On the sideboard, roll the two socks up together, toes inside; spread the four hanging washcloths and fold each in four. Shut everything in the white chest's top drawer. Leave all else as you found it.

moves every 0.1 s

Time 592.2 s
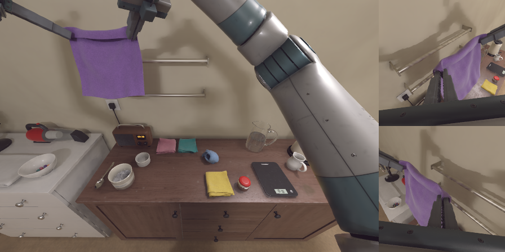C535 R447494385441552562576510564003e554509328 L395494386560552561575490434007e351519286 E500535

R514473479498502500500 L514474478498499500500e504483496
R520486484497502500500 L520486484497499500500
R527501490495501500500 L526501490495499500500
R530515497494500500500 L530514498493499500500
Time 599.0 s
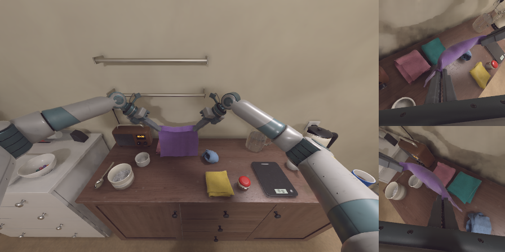C535 R506608397442578523577544546003e602581323 L455608398559578521576456452005e367554313 E500535

R501526490498500501500e502513494 L500526490498500500500
R501525487497500500500 L500525487498499500500
R500524483497500500500 L501523484497499500500
R500523480497500500500 L501523480497500500500
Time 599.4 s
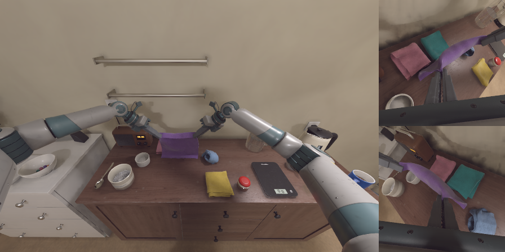C535 R506619393442579521577545545003e604586321 L455619394558579520576455454005e365559312 E500535

R500521480497500500500 L501521479497500500500
R501521479497500500500 L501521478497500500500
R501520479497500500500 L500521478496500500500
R501521478497500500500 L500521478
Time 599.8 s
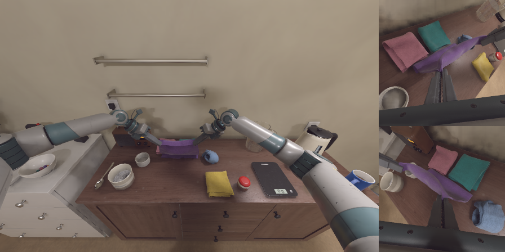C535 R506627386442579518577547543003e606591317 L455627387558580516576453455005e363563309 E500535

R501521478496500500500 L500520479497500500500
R501521478 L501520479497500500500
R501520478497500500500 L500520478496500500500
R501520478497500501500 L500520478496500500500e497506496
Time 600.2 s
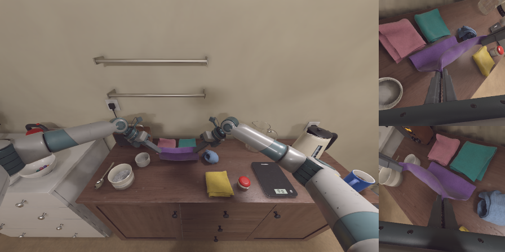C535 R506635379442580515577548541003e609596314 L455635380558580513576452457005e361566307 E500535

R500519477496500501500 L500519477497500500500
R500519476496500500500 L501519476497500500500
R501518476496500500500 L501518475496500500500
R501517476496500500500 L500517475496500500500
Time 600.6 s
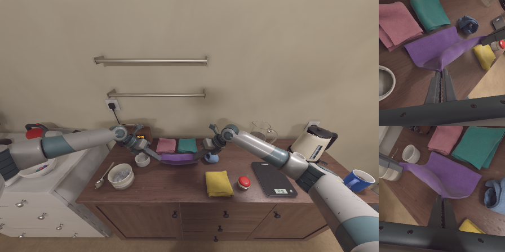C535 R506642371442580511577551539003e611600310 L455642371558581510576450459005e359568304 E500535

R501517475496500500500e506507491 L500517476496500500500
R500517475496500500500 L501517475496500500500
R500518475496500500500 L501517475496500500500
R501518475496500500500 L500517475496500500500
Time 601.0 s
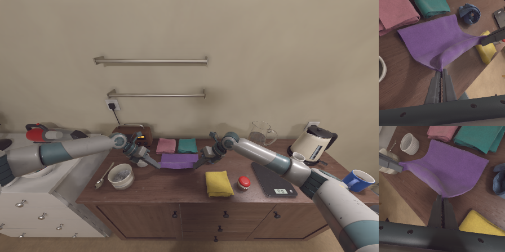C535 R506649362442581508577552536003e613603307 L455649363558581506576448462005e357570301 E500535

R501517475496500500500 L500517475496500500500
R501517475496500500500 L500517475496500500500
R500516475 L501516475497500500500
R501516474497500500500 L500516474497500500500e497505495
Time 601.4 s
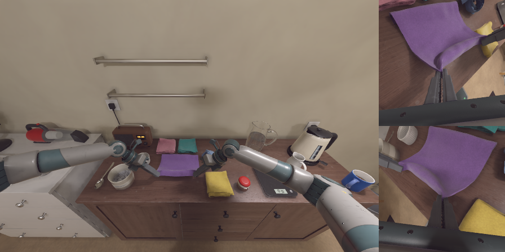C535 R506655354442581504577554534003e615607303 L454655354558581502577447464005e355573299 E500535

R501515474497500500500 L501515474497500500500
R501515474496500501500 L500515474497500500500
R501514474497500501500 L500514473496500500500
R501514473497500500500 L500514473
